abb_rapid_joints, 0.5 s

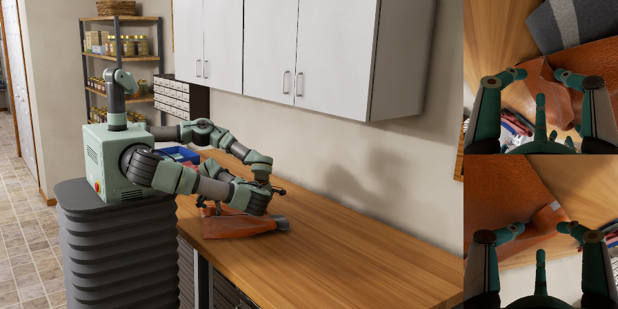R joints 68 22 -85 123 -157 88 169, 423 58 53, 29 45 -84, -1 88 47, 60, tips 0 -38 146, 33 19 146, -33 19 146. L joints 95 -16 -123 53 -118 98 -73, 594 -40 57, 26 38 -89, -33 -83 -45, 51, tips 0 34 146, 29 -17 147, -29 -17 146. Torso joints 480. Base. Camera -367 -1440 765, 48 83 -28, 86 -50 1
T_ROB_R: MoveAbsJ [67.9,21.8,-85.5,123.4,-157.4,88.0,168.7], vmax, fine, tool0;
T_ROB_R: g_MoveTo 59.6;
T_ROB_R: Set_thumb [0.0,-37.9,146.3];
T_ROB_R: Set_index [32.7,18.7,146.4];
T_ROB_R: Set_middle [-32.7,18.9,146.0];
T_ROB_L: MoveAbsJ [94.9,-16.4,-122.6,53.3,-118.5,97.6,-72.7], vmax, fine, tool0;
T_ROB_L: g_MoveTo 51.0;
T_ROB_L: Set_thumb [0.0,33.7,146.4];
T_ROB_L: Set_index [29.0,-16.8,146.5];
T_ROB_L: Set_middle [-28.6,-16.9,146.2];
Set_torso [480.3];
Set_base [0.0,0.0,0.0];

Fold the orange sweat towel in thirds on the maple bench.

T_ROB_R: MoveAbsJ [75.0,19.7,-85.8,125.7,-151.7,97.6,168.1], vmax, fine, tool0;
T_ROB_R: Set_index [32.7,18.6,146.5];
T_ROB_R: Set_middle [-32.5,18.9,146.1];
T_ROB_L: MoveAbsJ [97.6,-13.5,-117.7,56.4,-115.2,96.8,-73.6], vmax, fine, tool0;
T_ROB_L: g_MoveTo 50.9;
T_ROB_L: Set_thumb [0.0,33.5,146.4];
T_ROB_L: Set_index [28.7,-16.6,146.4];
T_ROB_L: Set_middle [-29.0,-16.6,146.1];
Set_base [0.0,0.2,0.0];
